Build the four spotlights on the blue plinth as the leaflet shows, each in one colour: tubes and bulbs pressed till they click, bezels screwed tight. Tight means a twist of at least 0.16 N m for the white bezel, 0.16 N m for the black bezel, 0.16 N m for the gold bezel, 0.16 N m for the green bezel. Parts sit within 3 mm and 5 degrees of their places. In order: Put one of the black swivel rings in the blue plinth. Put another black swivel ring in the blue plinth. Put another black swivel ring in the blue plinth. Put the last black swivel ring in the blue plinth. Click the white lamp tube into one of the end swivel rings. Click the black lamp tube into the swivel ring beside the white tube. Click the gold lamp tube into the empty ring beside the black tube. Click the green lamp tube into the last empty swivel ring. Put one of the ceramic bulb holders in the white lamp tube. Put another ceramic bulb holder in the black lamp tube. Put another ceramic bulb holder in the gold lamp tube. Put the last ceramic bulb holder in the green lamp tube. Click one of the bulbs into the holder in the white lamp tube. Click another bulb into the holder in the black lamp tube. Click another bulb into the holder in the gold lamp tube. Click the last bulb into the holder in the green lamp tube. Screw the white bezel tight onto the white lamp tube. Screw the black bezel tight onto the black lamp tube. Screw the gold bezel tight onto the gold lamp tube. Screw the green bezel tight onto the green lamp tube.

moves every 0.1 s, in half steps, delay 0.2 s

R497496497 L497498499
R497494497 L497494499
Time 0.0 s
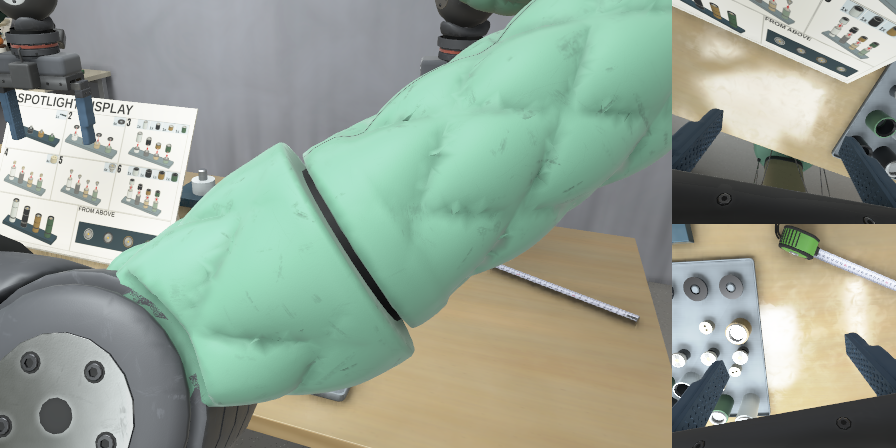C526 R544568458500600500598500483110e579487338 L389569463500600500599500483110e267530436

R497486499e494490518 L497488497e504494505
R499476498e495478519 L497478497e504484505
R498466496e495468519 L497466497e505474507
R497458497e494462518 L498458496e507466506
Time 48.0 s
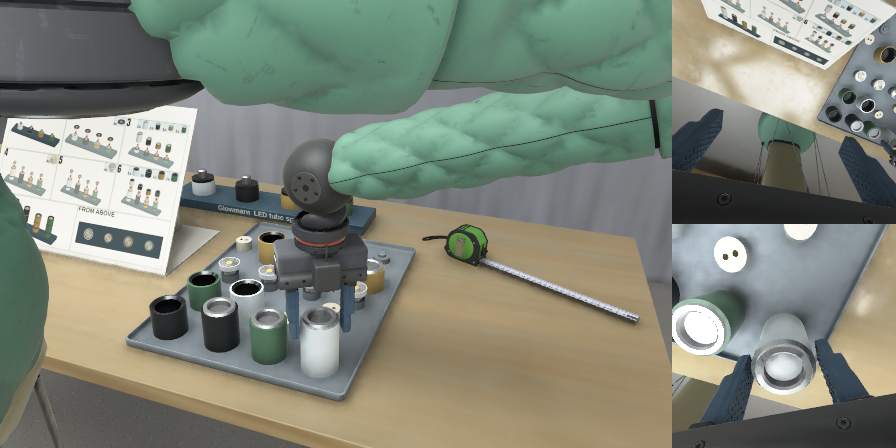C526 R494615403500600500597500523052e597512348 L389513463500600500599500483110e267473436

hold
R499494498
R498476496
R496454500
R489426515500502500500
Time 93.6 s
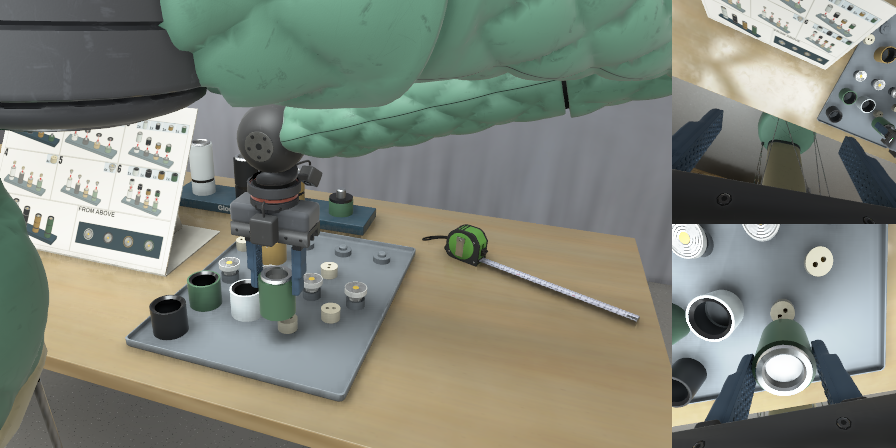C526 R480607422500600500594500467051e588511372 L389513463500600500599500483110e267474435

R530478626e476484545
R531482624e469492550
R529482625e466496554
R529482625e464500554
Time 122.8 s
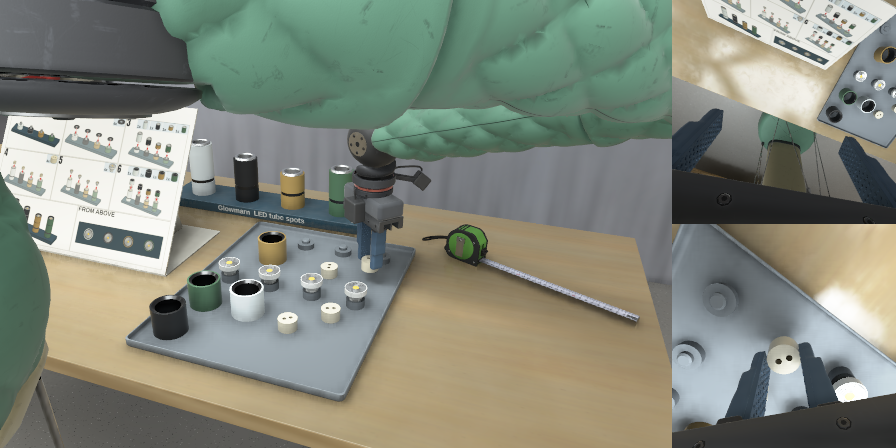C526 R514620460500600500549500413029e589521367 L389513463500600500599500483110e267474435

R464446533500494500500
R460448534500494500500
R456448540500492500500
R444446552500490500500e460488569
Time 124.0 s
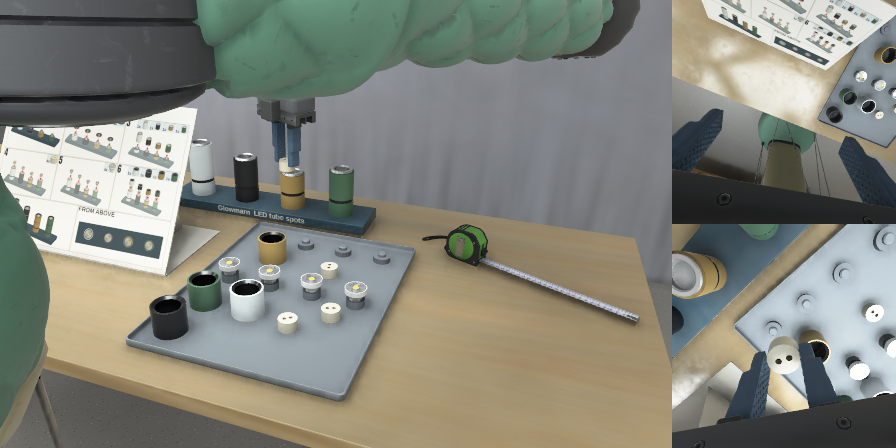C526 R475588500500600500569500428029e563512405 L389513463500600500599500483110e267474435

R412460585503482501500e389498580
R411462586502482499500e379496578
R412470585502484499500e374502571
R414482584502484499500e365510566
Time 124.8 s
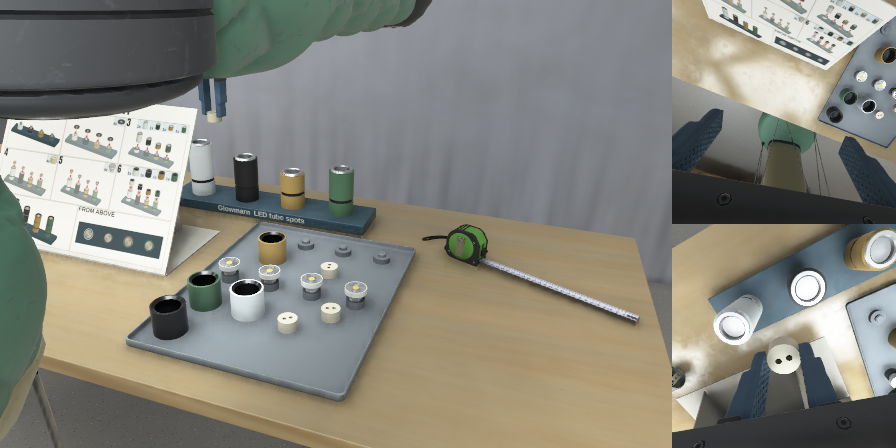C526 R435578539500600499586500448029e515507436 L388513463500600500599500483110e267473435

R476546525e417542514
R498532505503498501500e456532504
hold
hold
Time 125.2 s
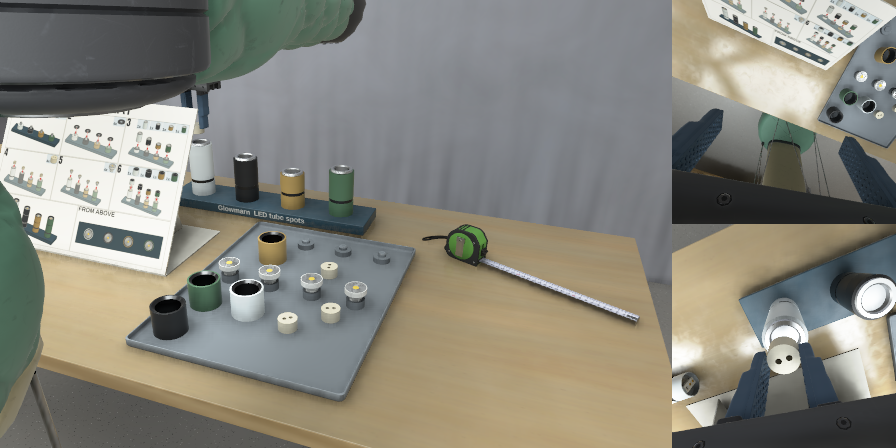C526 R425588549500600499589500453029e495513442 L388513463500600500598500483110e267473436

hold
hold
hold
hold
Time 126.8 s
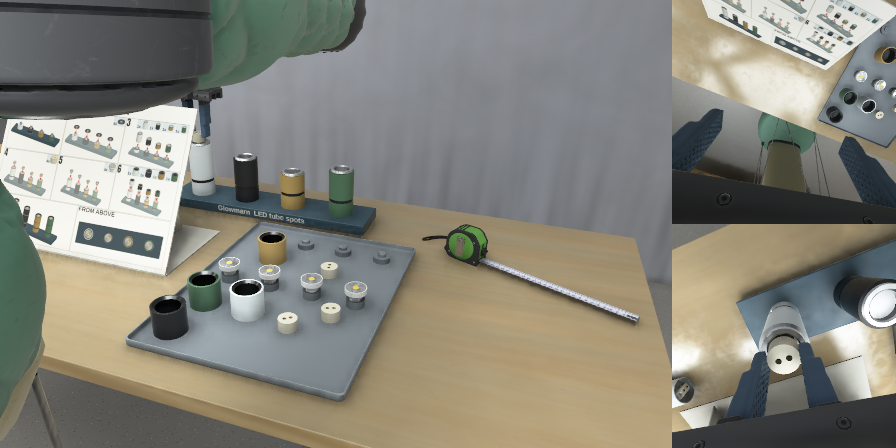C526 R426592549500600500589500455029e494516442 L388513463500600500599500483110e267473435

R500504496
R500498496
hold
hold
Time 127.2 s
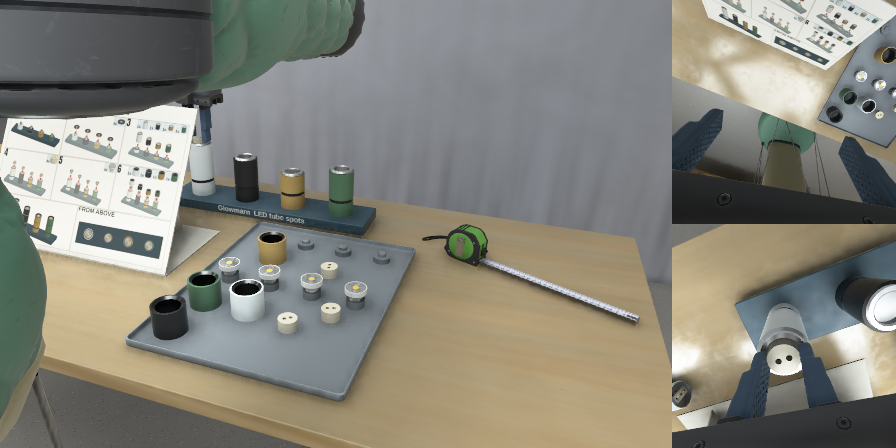C526 R426594549500600500589500455029e494518442 L388513463500600500599500483110e267473435

R501498497500500500513
hold
hold
hold
hold
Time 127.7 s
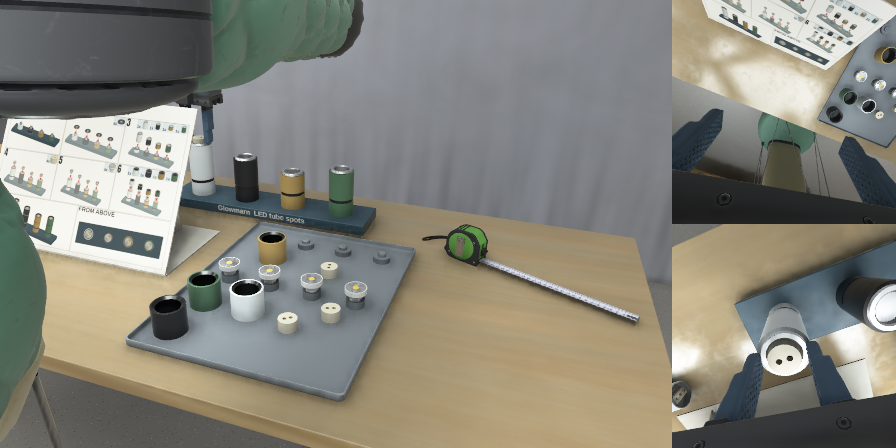C526 R425595549500600500589500455042e493518442 L388513463500600500599500483110e267473435

R503492497
R504482494
R504468494
R516450480500508500500
R538434456498518501500e548472490
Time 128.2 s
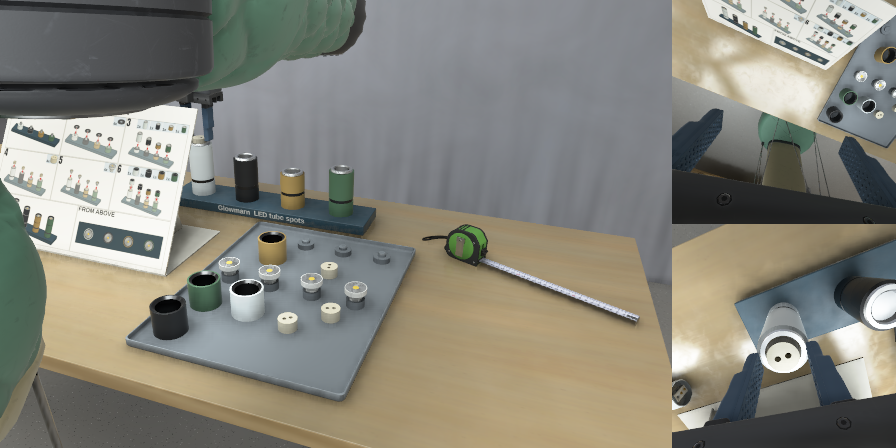C526 R426593548500600500589500455042e494517442 L388513463500600500599500483110e267473435

R562436430498528501500e585468479
R575452411500534500500e605480466
R586476400500538500500e612494457
R586494400498540501500e605504451
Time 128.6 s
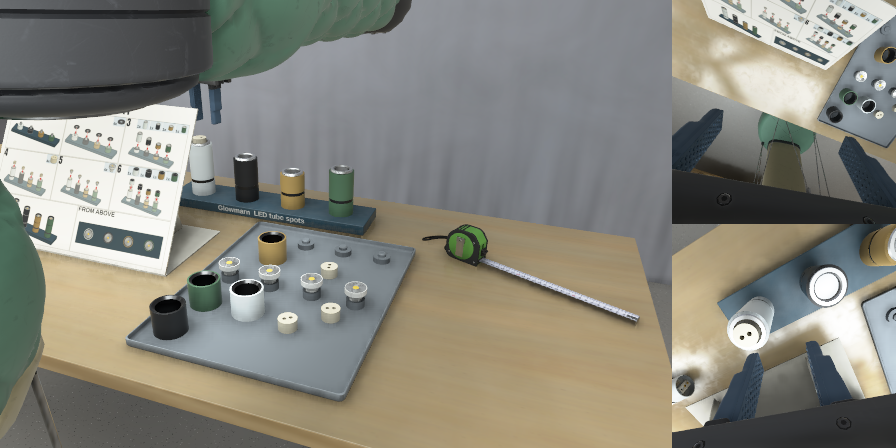C526 R435580537500600500581500441042e509510438 L388513463500600500598500483110e267473436

R584508401498542501500e599508447
R582520402498540501500
R585522399498540501500
R587524398498542501500
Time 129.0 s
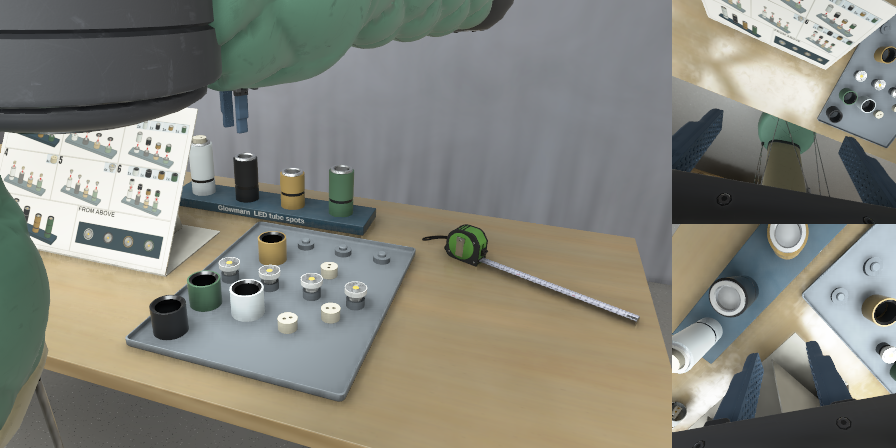C526 R453580516500600501560501420042e537507426 L389513463500600500599500483110e267474435

R584524401498540501500e581516431
R585530399498540501500e576516428
R582536402498540501500e571516426
R579546405498538501500
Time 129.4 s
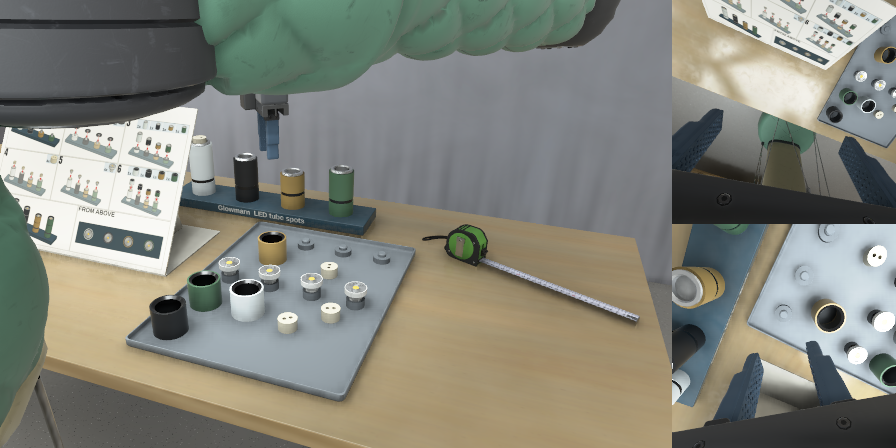C526 R471586494500600501532501405042e559509409 L389513463500600500599500483110e267474435

R575554411498536501500
R572566415500534500500
R562578426499530498500
R546584444498522501500e519532464
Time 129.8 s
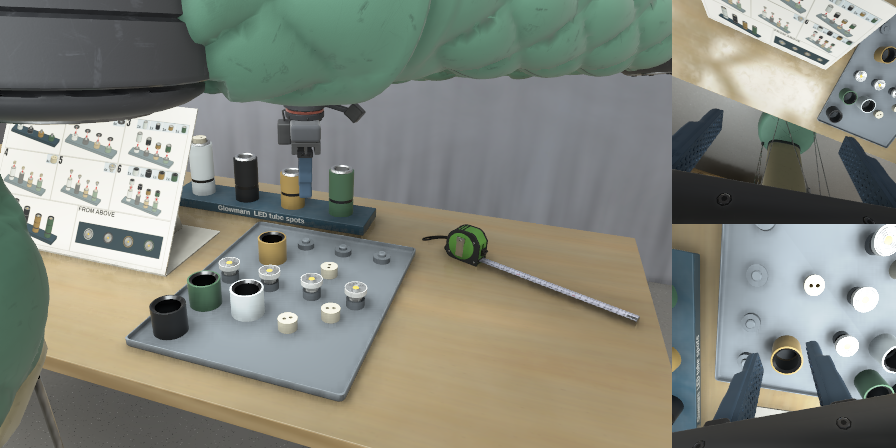C526 R489597474500600500504500400042e576513390 L389513463500600500599500483110e266474435

R529580461498514501500
R510558483
R499536494
R497510499
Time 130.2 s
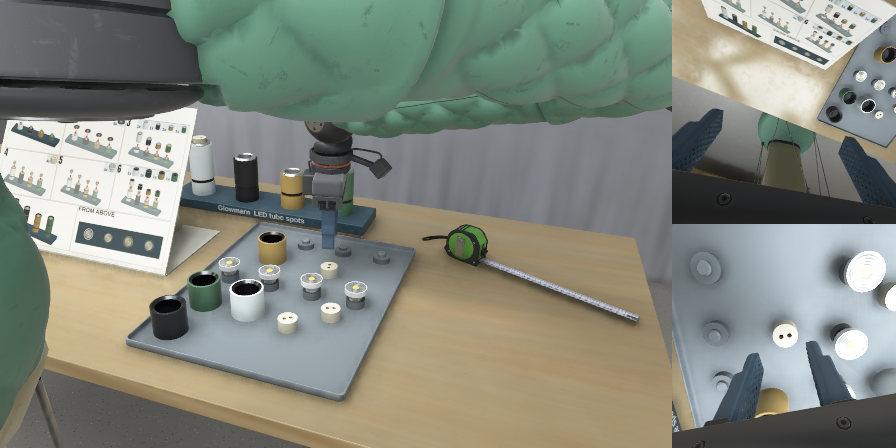C526 R498615464499600500489500401042e583520378 L389513463500600500599500483110e267474435

hold
R499496498
hold
hold
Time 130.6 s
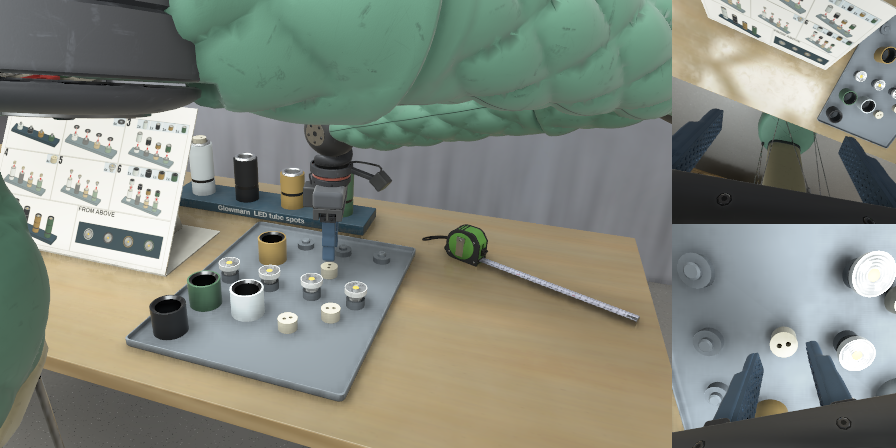C526 R498618464500600500489500401042e583522378 L389513463500600500598500483110e267474435

hold
R496496500
hold
hold
hold
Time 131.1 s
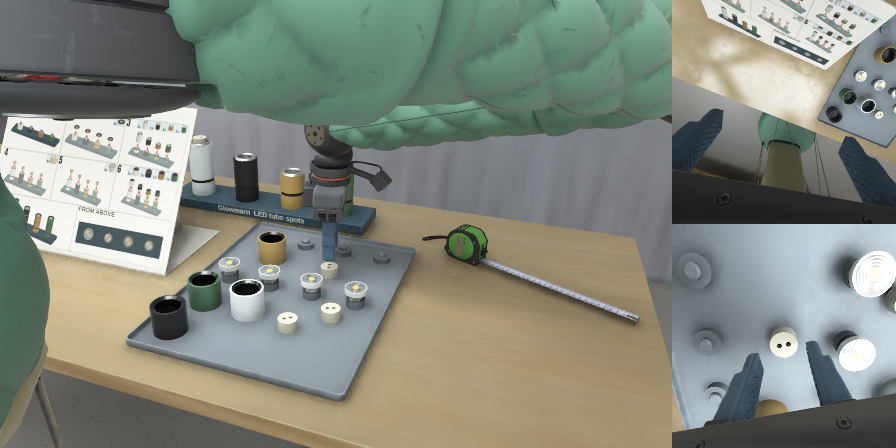C526 R498618464500600500489500401042e582522379 L389513463500600500599500483110e267474435

R499518498
R499538498
R499538498
R499528498502500499476
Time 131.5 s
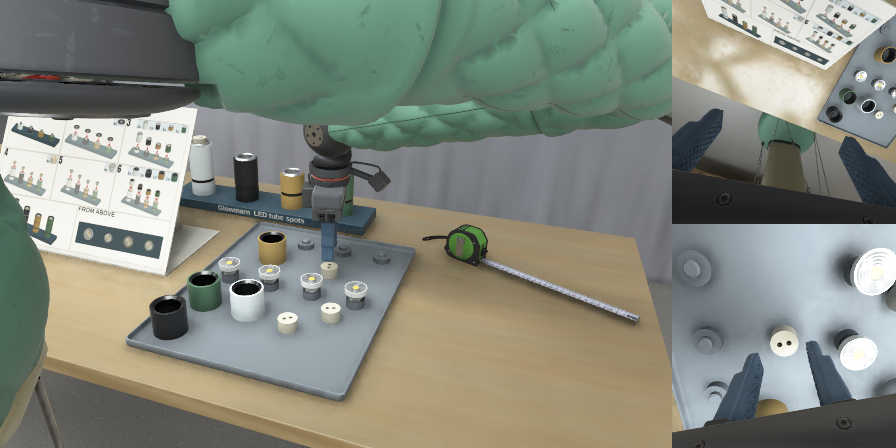C526 R497620464500600500490500401042e582523379 L389513463500600500599500483110e267474435

R499512498
hold
hold
hold
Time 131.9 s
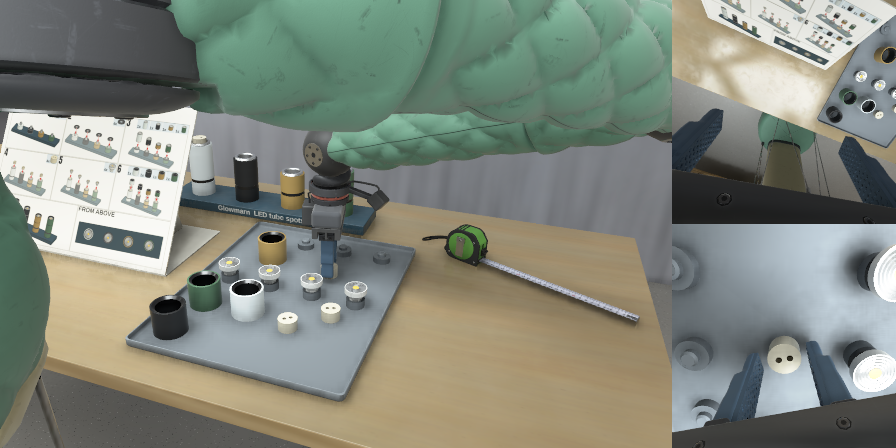C526 R497627464500600500490500401034e581527379 L389513463500600500599500483110e267474435

R499498498
hold
R499496498
R499492498
R498484501e493492514
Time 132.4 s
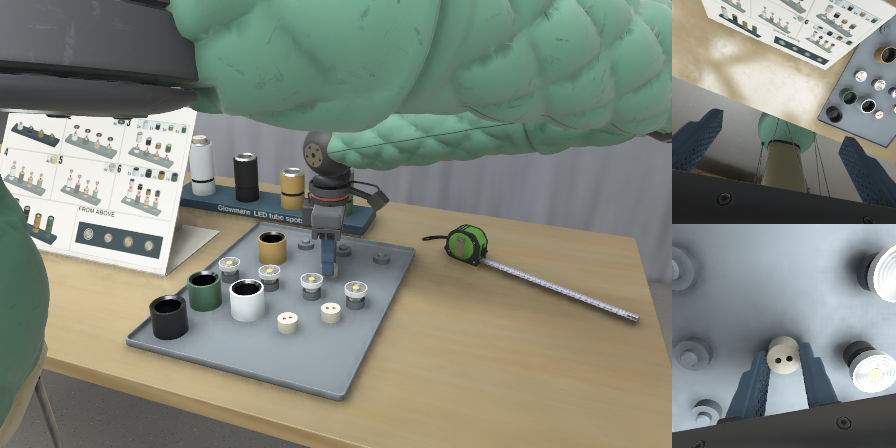C526 R497627464500600500489500401029e581527379 L389513463500600500599500483110e267474435

R494478502500498500500
R491468508500494500500
R489462515500490500500
R484456524500488500500
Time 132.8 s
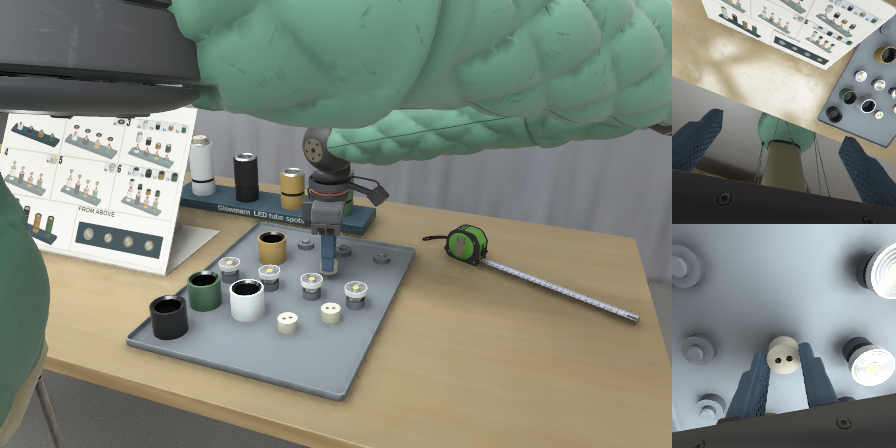C526 R497624465500600500490500400029e581525380 L389513463500600500599500483110e267474435

R480454530499484498500
R474454537499480498500
R471454543500476500500e468486548
R467456549500474500500e464486552
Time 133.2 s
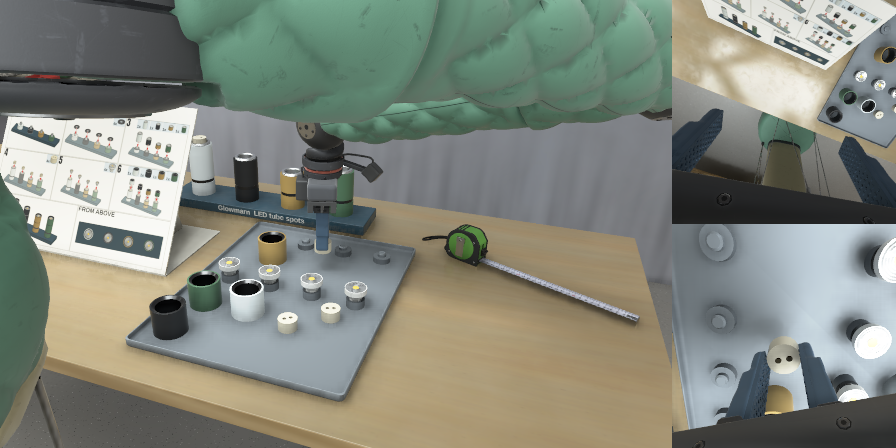C526 R494616470500600500500500400029e579522384 L389513463500600500599500483110e267474435

R464454559500470500500e456484560
R453456574500460500500e442488573
R442454592502452499500e427492583
R436456599502448499500e416494588
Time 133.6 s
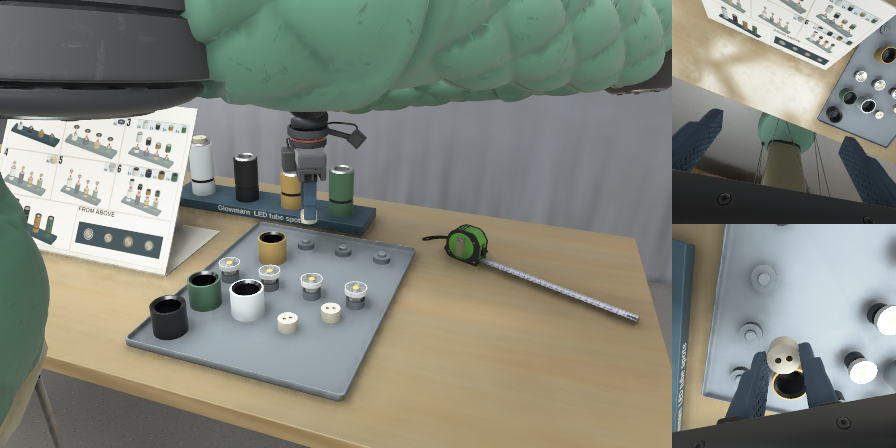C526 R487606481500600499520500402029e572517394 L389513463500600500599500483110e267474435

R437458601500446500500e411488586
R438458600500446500500
R437456601502446499500
R437460601503446501500
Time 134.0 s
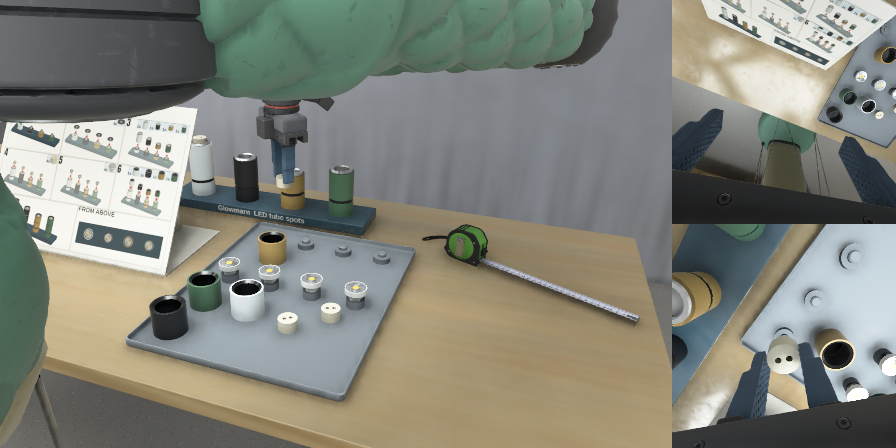C526 R474598503500600499556499417029e557514411 L389513463500600500598500483110e267474435

R438464600503446501500e385502573
R442482594502450499500e380508566
R449500585502454499500e380518560
R469522555502470499500e412526538
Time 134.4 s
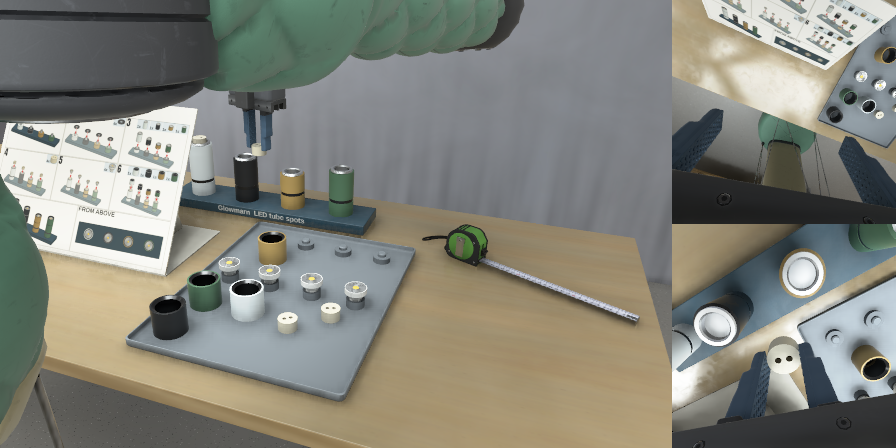C526 R460590526500600499584500446029e536512426 L388513463500600500599500483110e266474435

R486526528503484501500
R499516507
hold
R504498494502500499500
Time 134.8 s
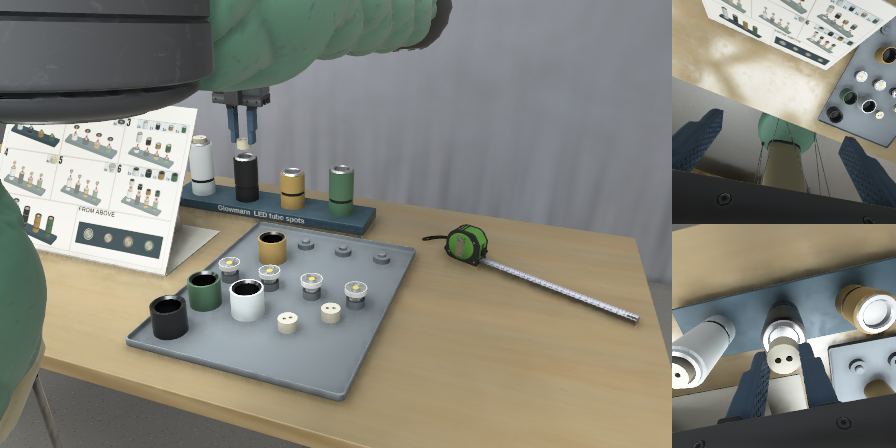C526 R451593540500600499595500469029e520514434 L388513463500600500598500483110e267474435

hold
hold
hold
hold
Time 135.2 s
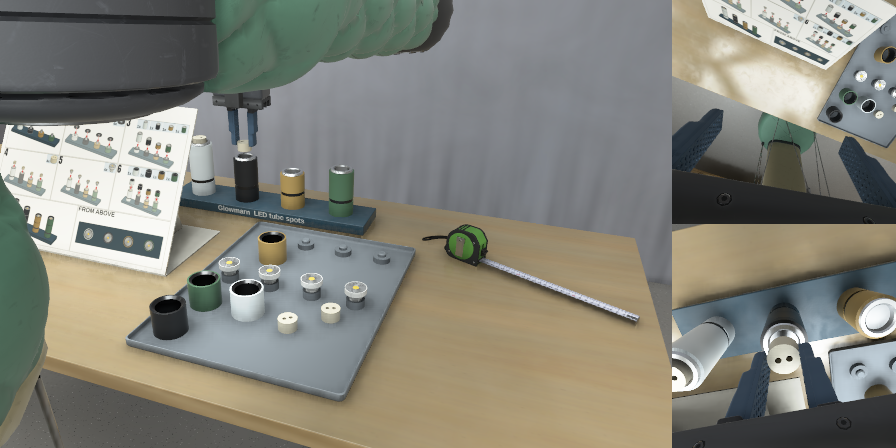C526 R451594539500600500595500469029e520515434 L389513463500600500599500483110e267474435

R506498498
hold
R505496496
hold
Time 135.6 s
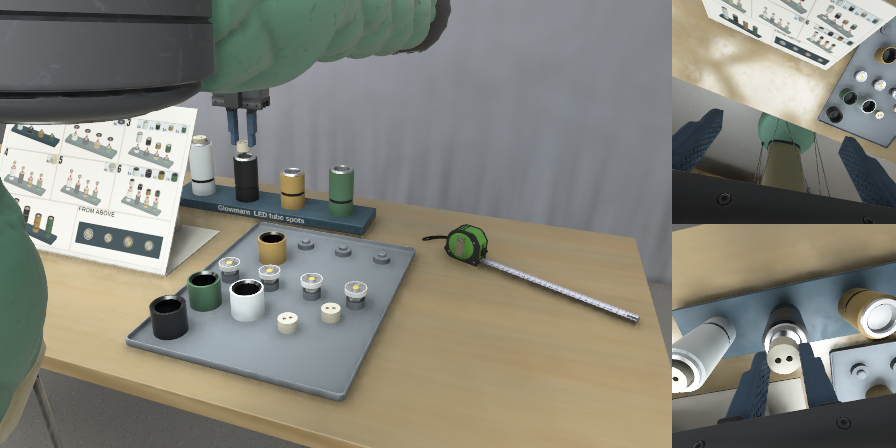C526 R451594540500600500595500469029e520515434 L388513463500600500599500483110e267474435

hold
hold
R501506497500498500500
R502512495
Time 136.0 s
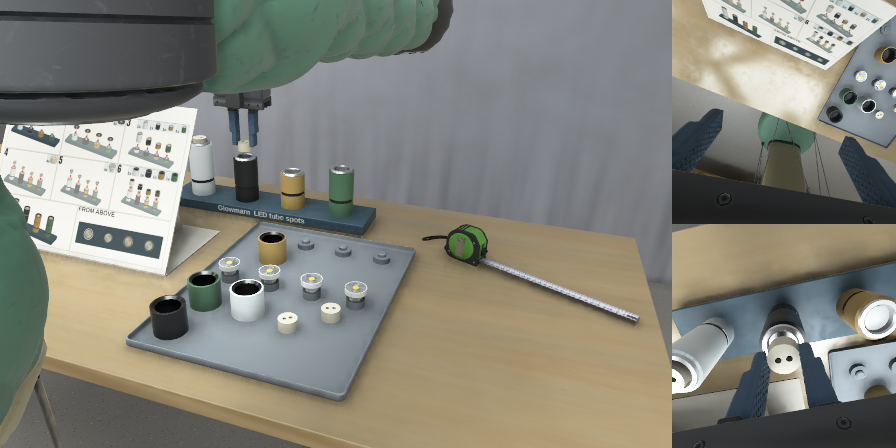C526 R452594540500600500595500469029e521515434 L388513463500600500599500483110e267474435

R502514495
R503514497
R501512497
R501510497
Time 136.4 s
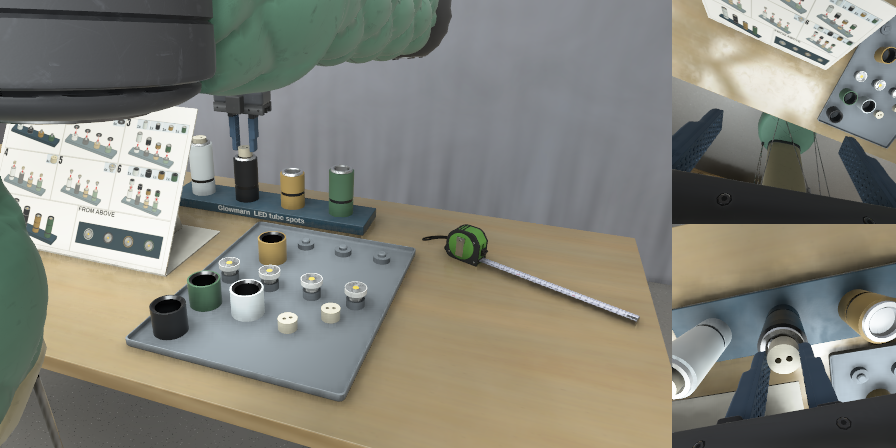C526 R452597539500600500595500470029e520516434 L388513463500600500599500483110e267474435

R501504497
hold
hold
R503498497500500500513
hold
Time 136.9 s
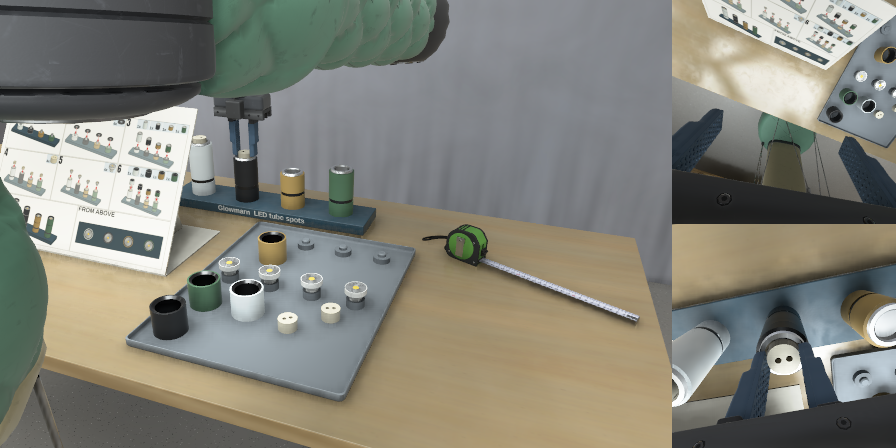C526 R452599539500600500595500470029e520518434 L388513463500600500599500483110e267474435

hold
R501496497
hold
R501494497
R502484495
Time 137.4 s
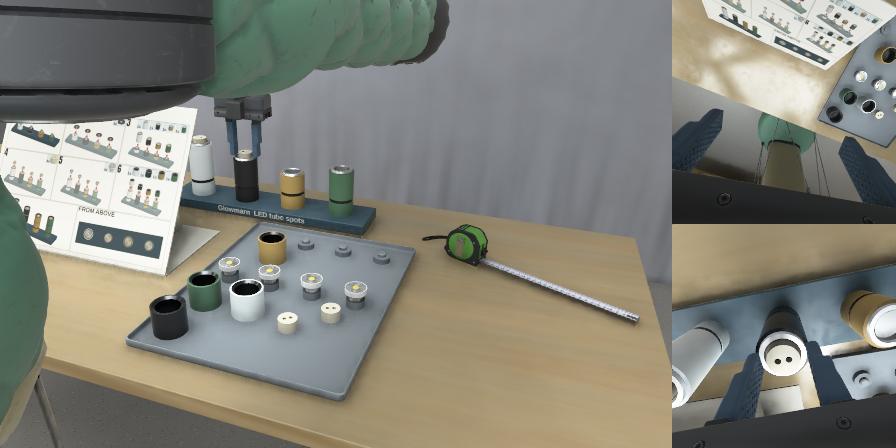C526 R452600539500600500595500470042e520518434 L388513463500600500599500483110e267474435

R503468492
R512456473e510484498
R525448441e543476484
R539456414e572484465
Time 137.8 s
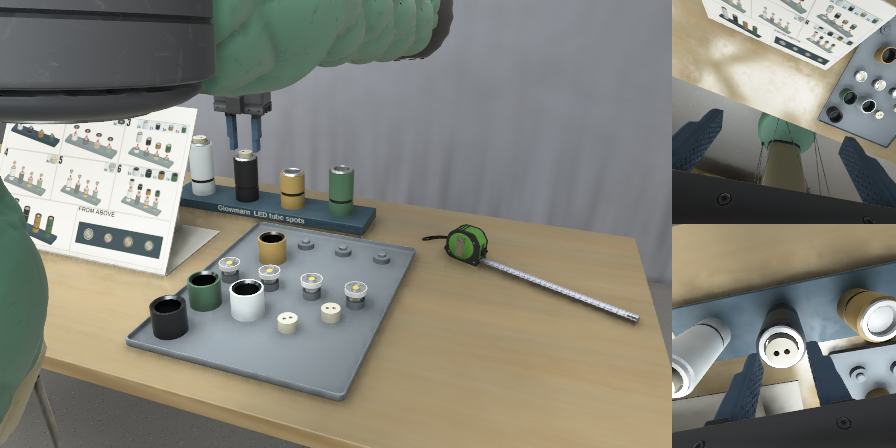C526 R452595538500600500595500470042e521517433 L388513463500600500599500483110e267474435

R548476393e586490452
R550498383498498501500
R551514380
R548522384e573514443
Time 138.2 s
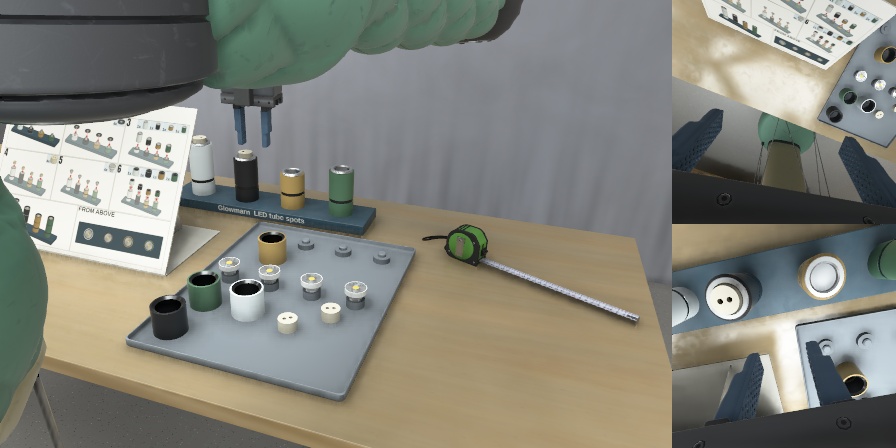C526 R461589519500600501595500470042e539510424 L389513462500600500598500483110e267474435

R548526384e570512440
R549524386e568512436
R550526383e565516433
R551526380e566516426
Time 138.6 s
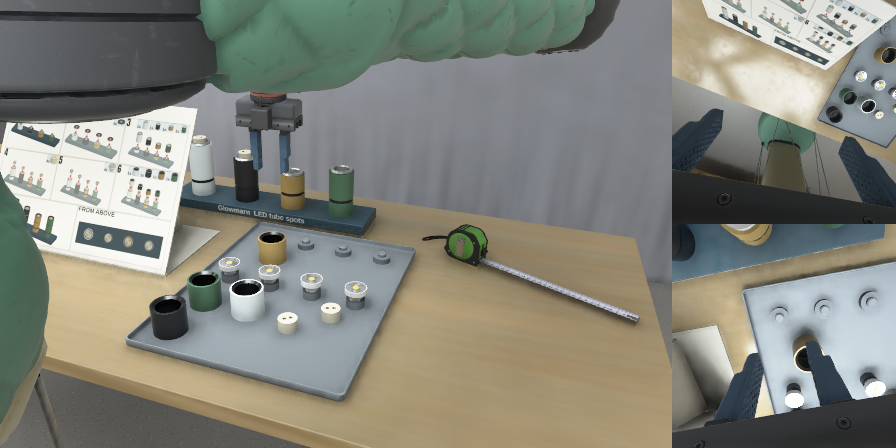C526 R471593494500600501596500471042e559511409 L388513463500600500599500483110e266474435

R549524386e560514427
R551528380e557514424
R548526384498498501500e550512424
R548528384e552510417
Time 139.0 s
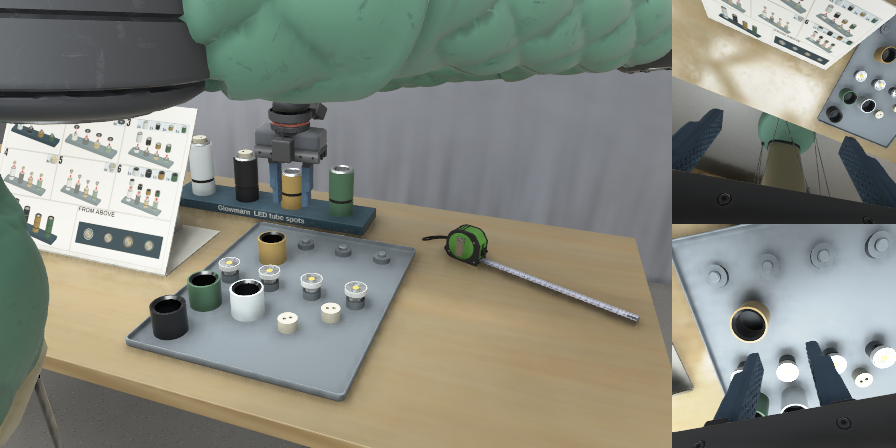C526 R482599468500600501596500471042e575512391 L389513463500600500599500483110e266474435

R547530386
R542538395
R538550410
R526554434
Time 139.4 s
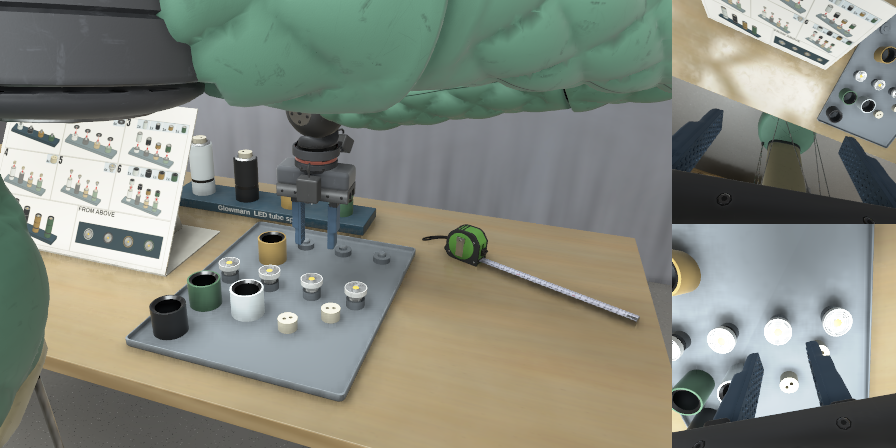C526 R493606443500600500596500471042e588514371 L389513463500600500599500483110e267474435

R514546461
R504530483e496508506
R499512494e496502510
hold
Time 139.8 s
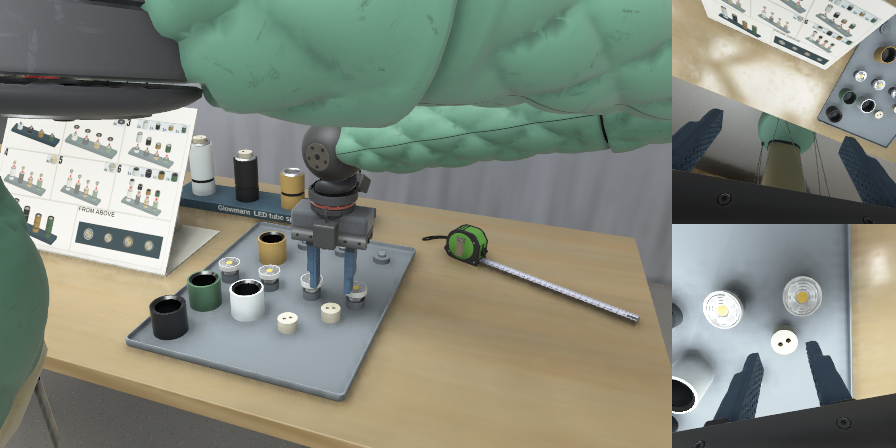C526 R498617431499600500596501472042e593519359 L389513463500600500599500483110e267474435

hold
hold
hold
hold
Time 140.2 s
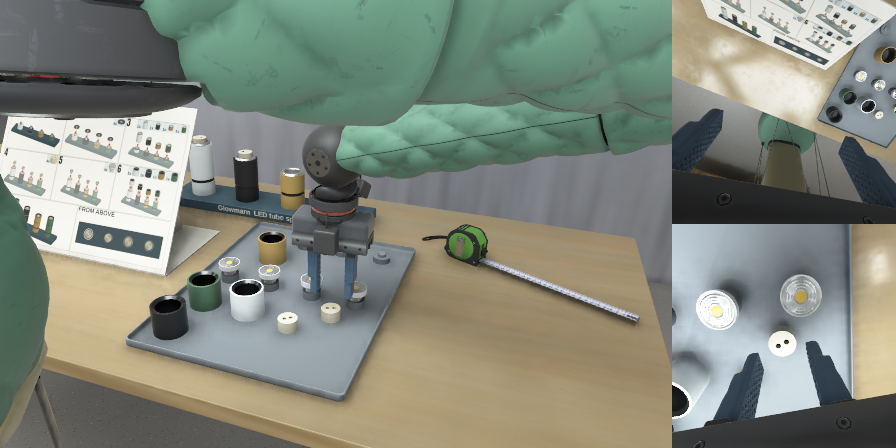C526 R498618431500600500596500471042e593518359 L389513463500600500598500483110e267474435

R496496500
R494496501
hold
hold
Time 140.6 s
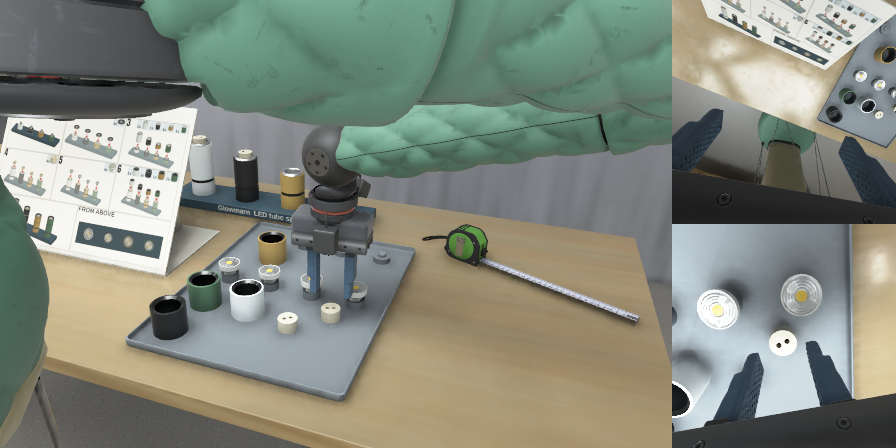C526 R498618431500600500596500471042e592518359 L389513463500600500599500483110e267474435

hold
R499518498
R499538498
R499540498
R499528498502500499476
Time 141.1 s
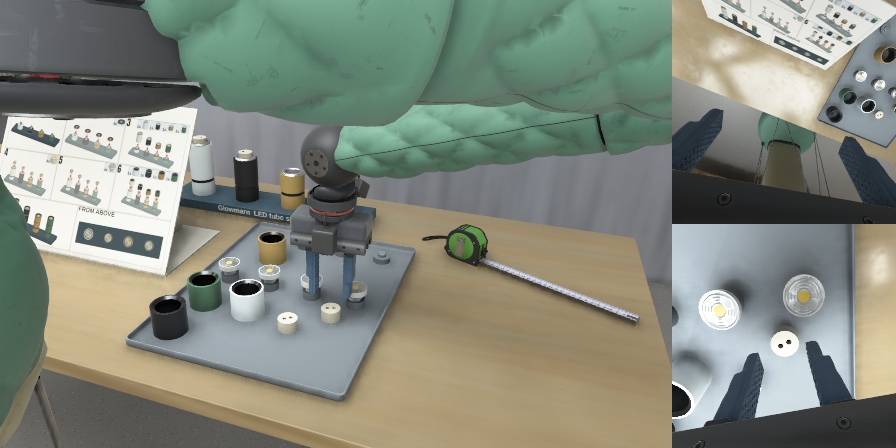C526 R498620431500600500596500471042e592519360 L389513463500600500599500483110e267474435

R499514498
R498502496500500500500
hold
hold
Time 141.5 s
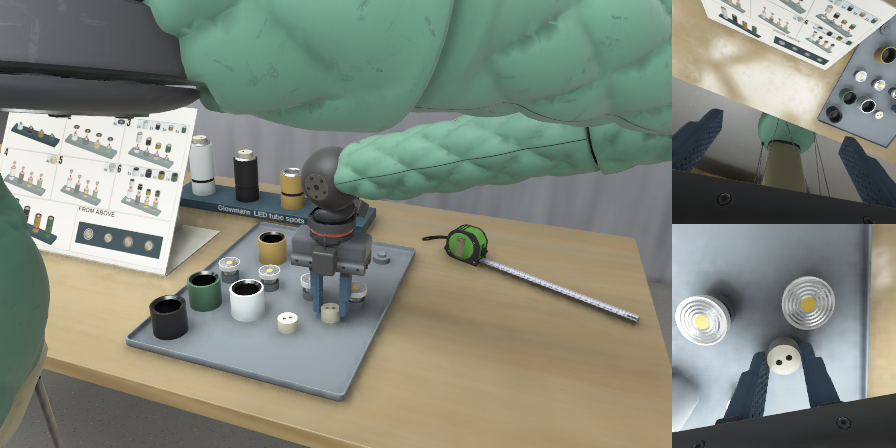C526 R498627431500600500596500472029e591523361 L389513463500600500599500483110e267474435

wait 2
R497496499
R497492499
R497486499
R498478501
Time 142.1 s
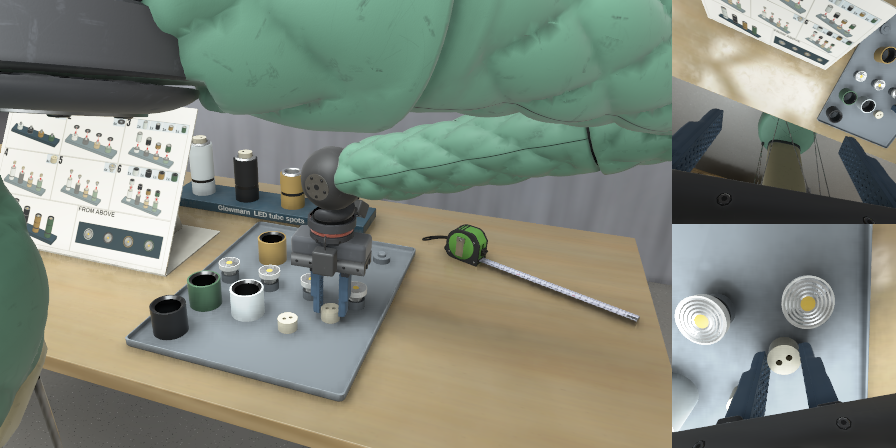C526 R498626431500600500596500472029e591523361 L389513463500600500599500483110e267474435

R497468508e496486515
R496460517500502500500
R492456527
R491456534500504500500
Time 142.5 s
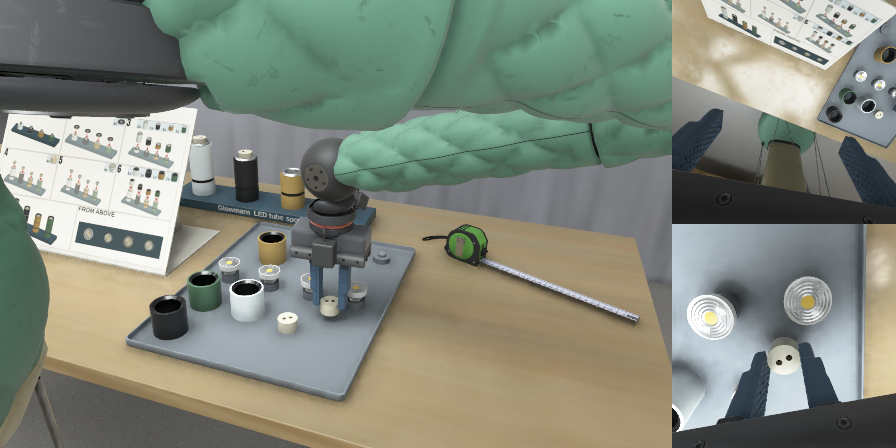C526 R498622432500600500596500472029e591521361 L389513463500600500599500483110e267474435

R490456543
R486460549500504500500
R484458559500506500500e475486554
R485460567501508497500
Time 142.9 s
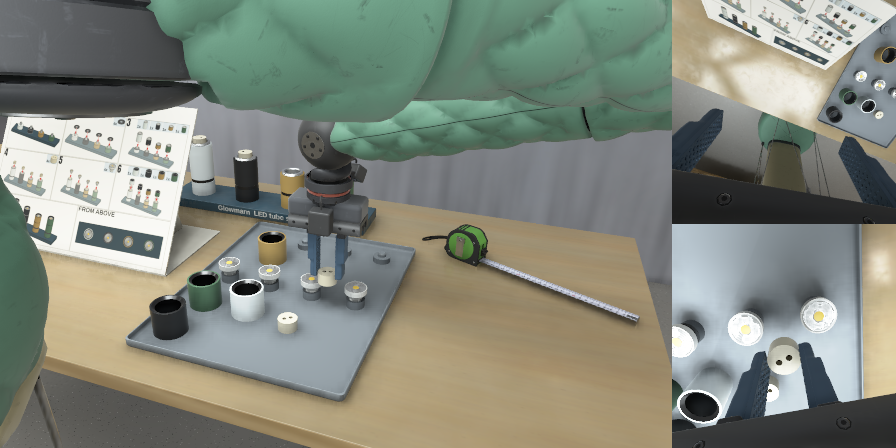C526 R496614440500600500595500469029e590518365 L389513463500600500599500483110e267474435

R480464585502508499500
R476464606500510500500e451498584
R473466616500510500500e442496592
R473470620502510499500e440494589
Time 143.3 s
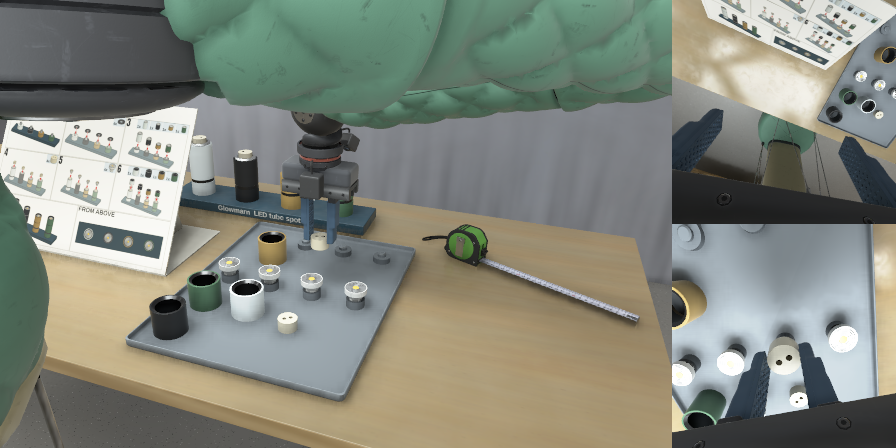C526 R493605456500600500593500464029e585515376 L389513463500600500599500483110e267474435

R474470618502510499500e435500587
R475470615502512499500e431504584
R476472612502512499500e428504581
R476472617502510499500e422500581
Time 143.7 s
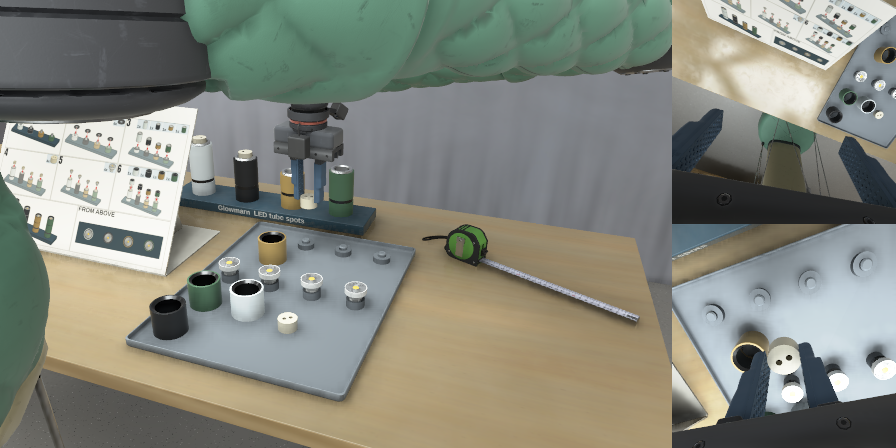C526 R487599483500600499590500457029e573513394 L389513463500600500599500483110e267474435

R476474617502510499500e413504583
R475480615502512499500e409510578
R476496608503512501500e406516575
R481514593502508499500e408522565
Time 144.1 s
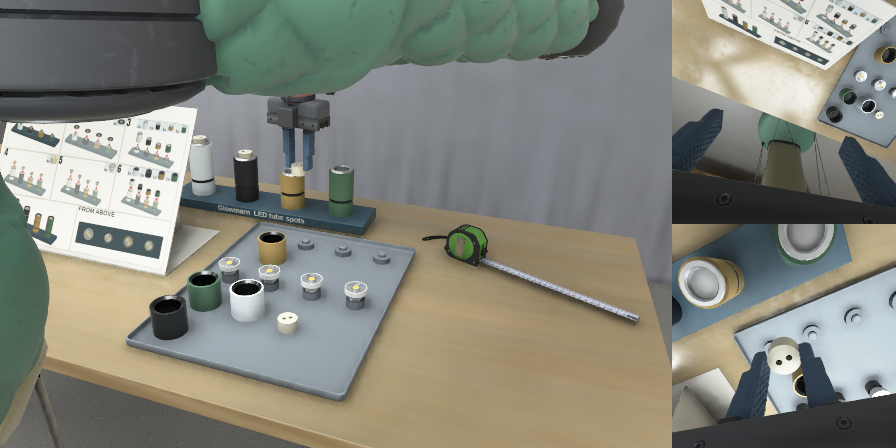C526 R482594509500600499586499449029e558512410 L389513463500600500599500483110e267474435

R489526561502506499500
R497528528
R503518507
R503504497
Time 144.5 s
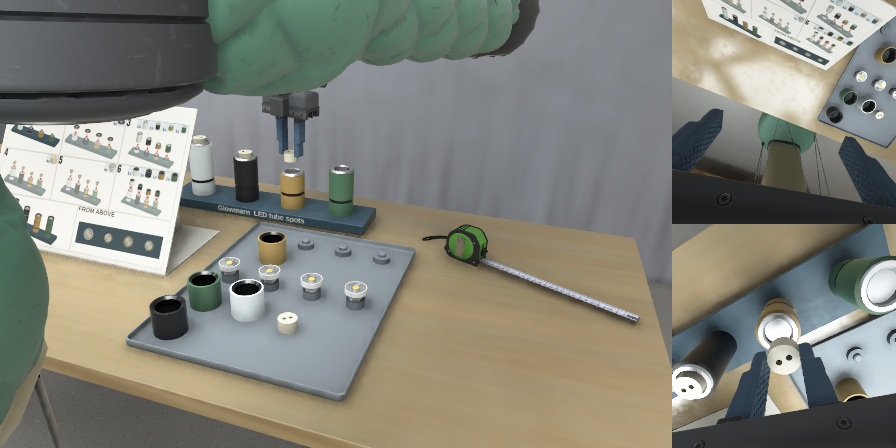C526 R477596529500600499582499443029e542514422 L388513463500600500598500483110e267474435

hold
hold
hold
hold
